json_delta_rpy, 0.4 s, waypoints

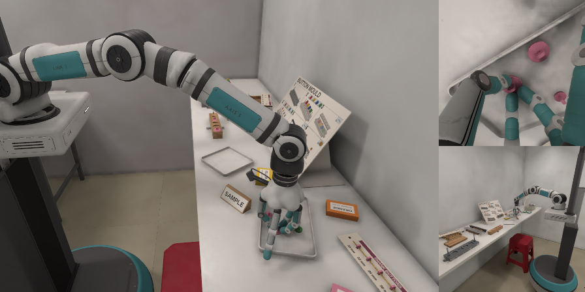R 717 -287 823, 0 0 -100, 97 -24 0, 15, tips 0 -15 147, 112 -37 130, 10 13 147, -9 13 147, -111 -36 131. Base. Camera 478 -808 1366, 13 87 -48, 99 -15 0

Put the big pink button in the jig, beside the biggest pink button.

{"arm": {"position": {"x": 0.2, "y": -0.1, "z": -1.2}, "rotation": {"roll": 0.0, "pitch": 0.1, "yaw": 0.0}, "grip": 0.00, "thumb": {"thumb_x": 0.0, "thumb_y": 3.8, "thumb_z": -2.3}, "index": {"index_x": -4.1, "index_y": 1.5, "index_z": 3.6}, "middle": {"middle_x": -3.0, "middle_y": -3.9, "middle_z": -2.0}, "ring": {"ring_x": 2.2, "ring_y": -4.0, "ring_z": -2.2}, "little": {"little_x": 3.1, "little_y": 1.1, "little_z": 2.6}}, "base": {"forward": 0.0, "left": -0.1, "turn_left": 0.0}}
